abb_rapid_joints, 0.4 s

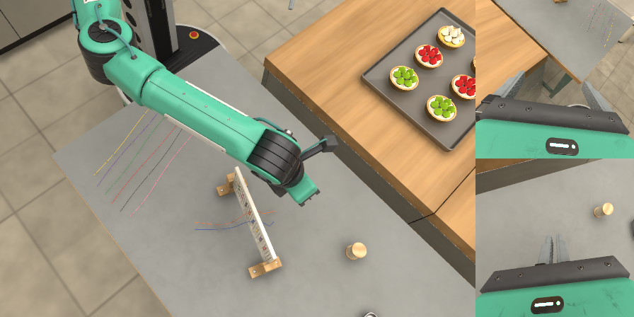R joints 98 30 -96 42 -67 72 -69, 857 -309 115, 30 34 -89, 94 -25 22, 8. L joints 58 36 -48 139 -117 80 31, 452 27 134, 39 -65 -65, -84 -55 4, 110. Torso joints 525. Camera 883 -610 828, -22 32 -92, 71 70 7
T_ROB_R: MoveAbsJ [97.6,30.0,-96.0,41.5,-67.2,72.0,-68.8], vmax, fine, tool0;
T_ROB_R: g_MoveTo 8.0;
T_ROB_L: MoveAbsJ [58.4,36.1,-48.2,138.7,-117.2,79.9,31.2], vmax, fine, tool0;
T_ROB_L: g_MoveTo 110.0;
Set_torso [525.4];

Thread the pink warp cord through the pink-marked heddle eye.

T_ROB_R: MoveAbsJ [101.4,40.4,-97.4,60.2,-65.3,71.5,-62.7], vmax, fine, tool0;
T_ROB_R: g_MoveTo 9.0;
T_ROB_L: MoveAbsJ [58.6,36.0,-48.0,138.7,-117.0,80.1,31.3], vmax, fine, tool0;
Set_torso [524.0];
